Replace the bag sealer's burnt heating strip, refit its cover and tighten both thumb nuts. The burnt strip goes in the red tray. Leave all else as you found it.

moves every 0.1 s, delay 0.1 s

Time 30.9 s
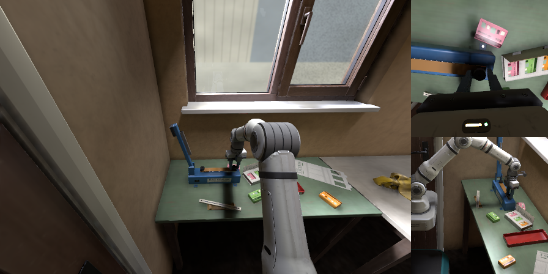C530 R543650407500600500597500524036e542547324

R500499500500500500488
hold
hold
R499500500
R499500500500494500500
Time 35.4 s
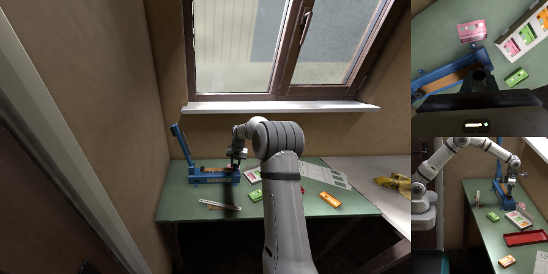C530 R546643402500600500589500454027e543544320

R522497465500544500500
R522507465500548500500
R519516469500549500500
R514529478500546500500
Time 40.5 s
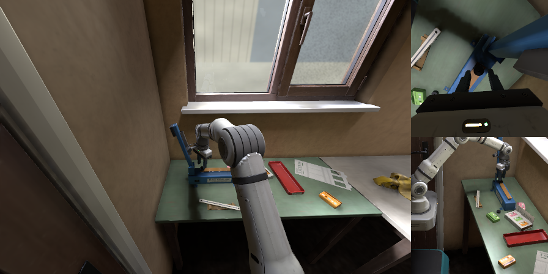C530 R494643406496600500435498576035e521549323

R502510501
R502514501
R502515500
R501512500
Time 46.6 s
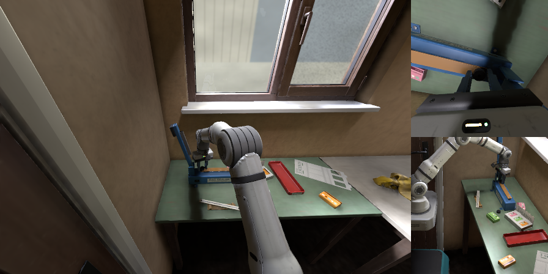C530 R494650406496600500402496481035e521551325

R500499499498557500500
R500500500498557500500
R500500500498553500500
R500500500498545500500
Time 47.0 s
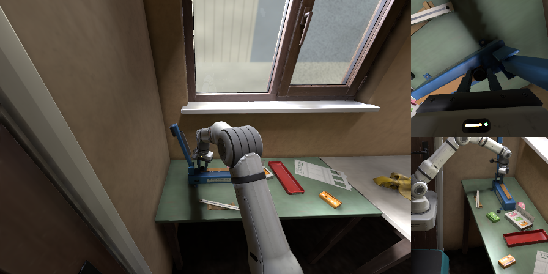C530 R494650406496600500421497562035e521551325

R500500500499530500500
R500500500499514500500
R500500500500504500500
hold
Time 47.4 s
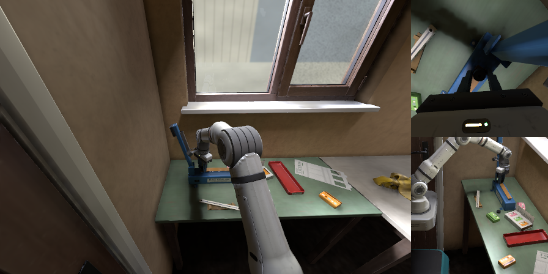C530 R494650406496600500435497576035e521551325

hold
R500499500500500500489
hold
hold
hold
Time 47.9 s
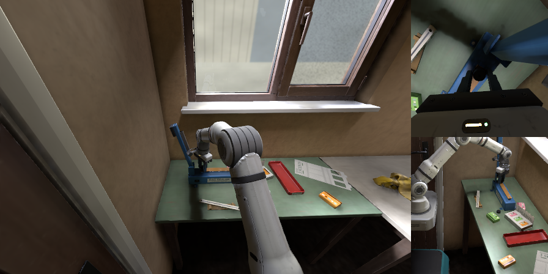C530 R494650406496600500435497576027e521551325

R500500500500496500500
R500500500501484500500
R500500500501469500496
R500500500502456500500
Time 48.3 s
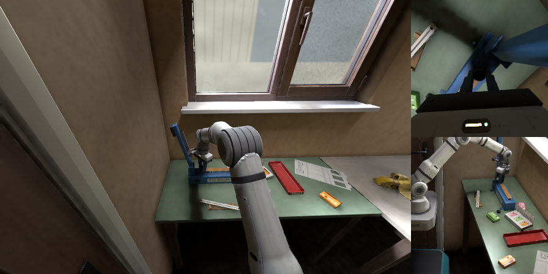C530 R494650406496600500425497566027e520551325

R500500500503448501500
R500500500503444501500
R500500500503443502500
R500500500503442502500
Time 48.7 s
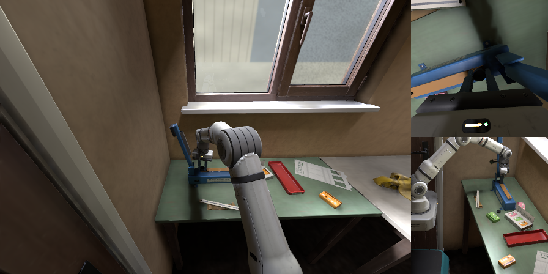C530 R494650406498600499400497490026e520552325

R500500500503442502500
R500500500503443502500
R499500500502443502500
R499500500502443502500
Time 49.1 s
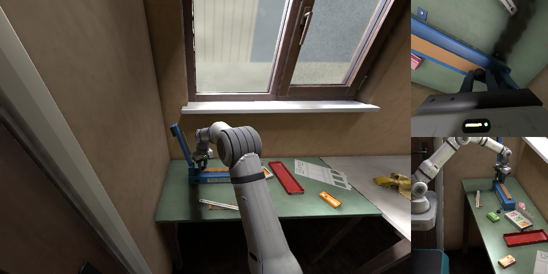C530 R494650406497600500437498422027e520551325

R499500500502443502500
R499500500503443502500
R499500500503442501500
R499500500503442501500
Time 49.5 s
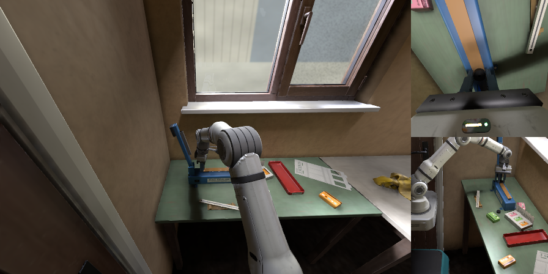C530 R494650406497600499502499400027e520552325

R499500500503443501500
R499500500504443502500
R499500500504443502500
R499500500504442502500
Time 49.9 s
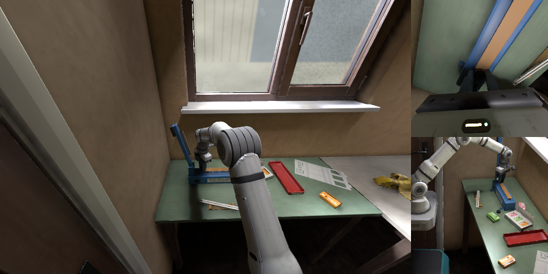C530 R494650406497600498579501439027e520552325

R499500500504444502500
R499500500503451502500
R500500499503462503500
R500500499502478503500
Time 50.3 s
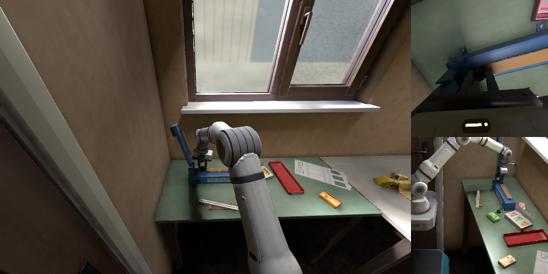C530 R494650406498600499600502497026e520552325

R500500499501491502500
hold
hold
R500500499500501502510
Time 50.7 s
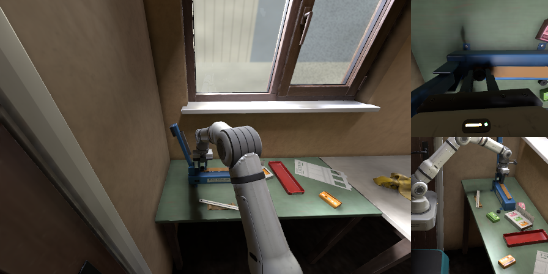C530 R494650406498600500599502511026e520551325

R500500499500501502509
hold
R500499500
R500499500500504501500
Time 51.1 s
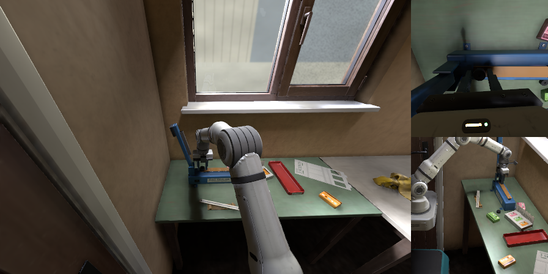C530 R494650405496600500599504510035e520551325

R500499500500516500500
R500500500499530500500
R499500500498544500500
R500500500498553500500
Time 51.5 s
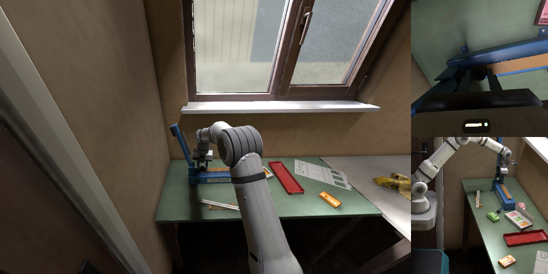C530 R494650406496600500596504473035e521551325

R500499500498557499500
R500499500498557499500
R500500500498557500500
R500500500498557500500
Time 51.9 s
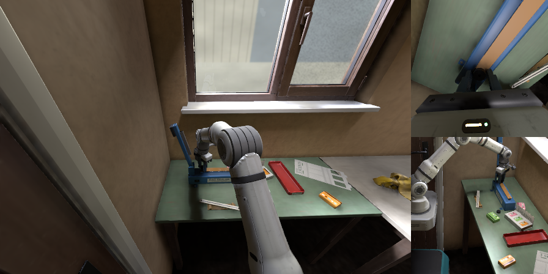C530 R494650406496600500549502413035e521551325

R500500500498557500500
R500500500498557500500
R500500500498557500500
R500499500498557500500
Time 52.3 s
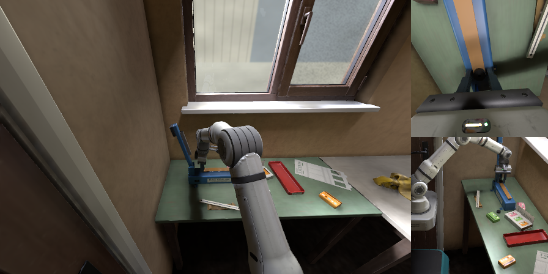C530 R494650406496600500472499404035e521551325

R500500500497557499500
R500500499497558500500
R500500500498558500500
R500499500498557500500
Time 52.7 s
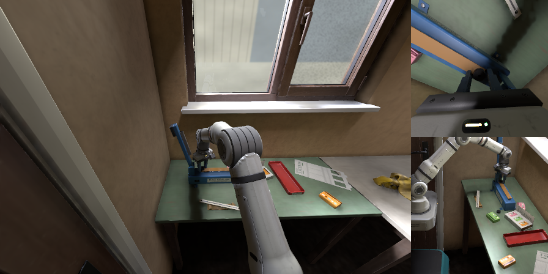C530 R494650406496600500412496453035e521551325

R500500500498557499500
R500500500498557500500
R500500499498557500500
R500499499498556500500
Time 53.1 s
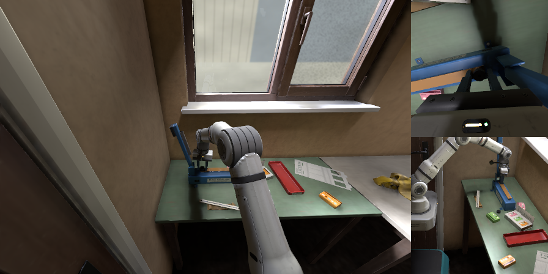C530 R494650406496600500408496539035e521551325

R500500500498549500500
R500500500498538500500
R500500500499522500500
hold
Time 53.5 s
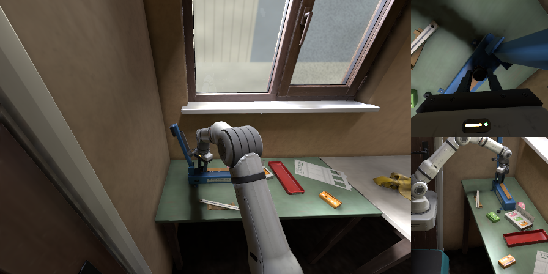C530 R494650406496600500434497575035e521551325

hold
hold
R501499500500500500488
hold
R500500500
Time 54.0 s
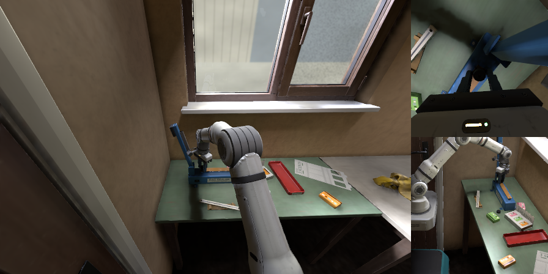C530 R494650406496600500435497576034e521551325

hold
hold
hold
R500500500500497500500
R500500500500484500500
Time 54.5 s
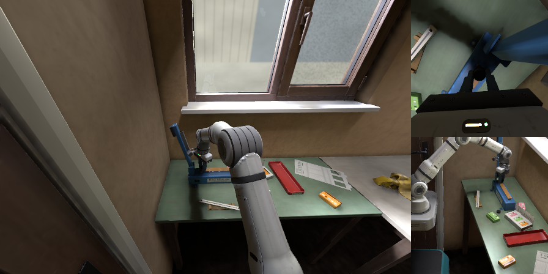C530 R494650406496600500433497574027e521551325

R500500500501469500500
R500500500502456500500
R500499500503448501500
R500499500503444501500
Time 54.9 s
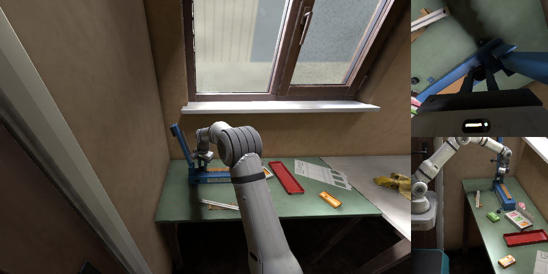C530 R494650406497600499405497530027e520551325

R500498500503443501500
R500498500503443502500
R500498500503442502500
R500497500503442502500
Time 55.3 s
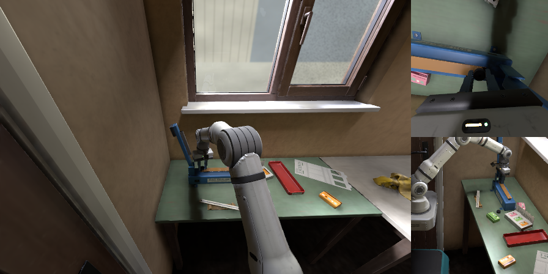C530 R494650406497600500412497452027e520551325

R500497500502443501500
R500497500502443501500
R500497500503443501500
R500497500503443501500
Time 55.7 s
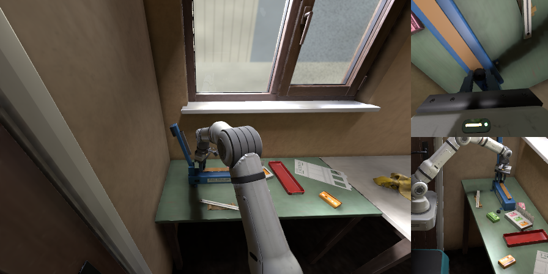C530 R494650405497600499473498404027e521551325

R500497500504443501500
R500497500504442501500
R500497500504442501500
R500498500504442502500
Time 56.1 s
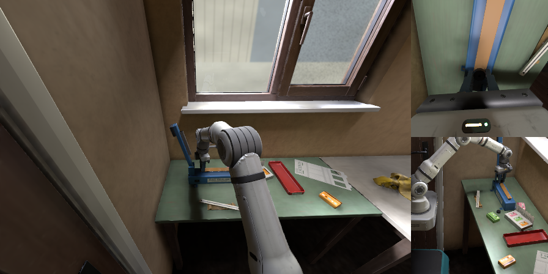C530 R494649405497600498550500413027e520552325

R500498500504443502500
R500498500504443502500
R500498500503445502500
R500498500503451502500
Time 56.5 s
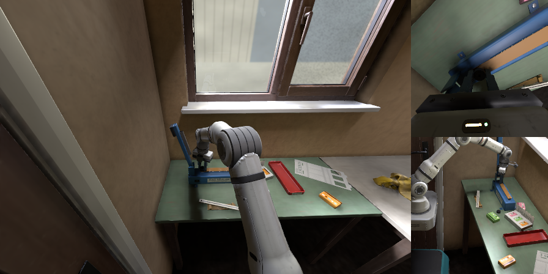C530 R494649406498600499597502474027e520552325

R500498500503461502500
R500498500502478502500
R500498500501492502500
hold
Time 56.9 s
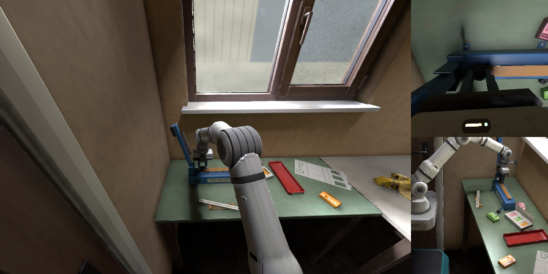C530 R494649406498600500599502510027e520551325

hold
R500499500500500500500
hold
hold
hold
R500500500
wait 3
R500500500500500500510
R500500500500500500509
hold
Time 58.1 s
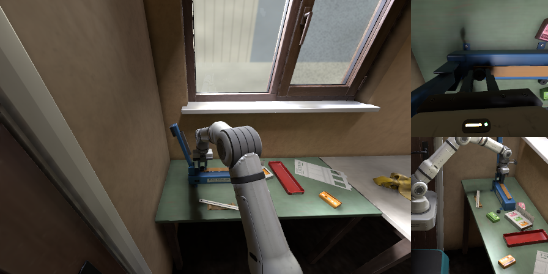C530 R494649406498600500599502510026e520551325

hold
hold
R500499499500510502500
R500498499500525502500
